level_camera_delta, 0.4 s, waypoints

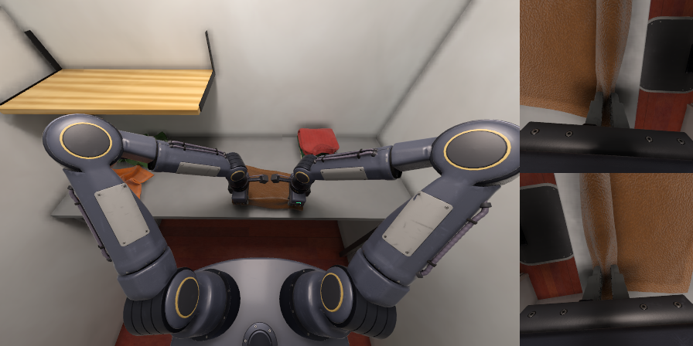R 124 622 341, -9 99 7, 7 -7 100, 13. L -57 623 347, 10 99 6, -6 6 -100, 10. Base. Head 0 52. Camera 1467, 0 79 61, 100 0 0

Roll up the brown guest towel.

R500496494465500504495 L499495496466500500496 B500500500 E501499
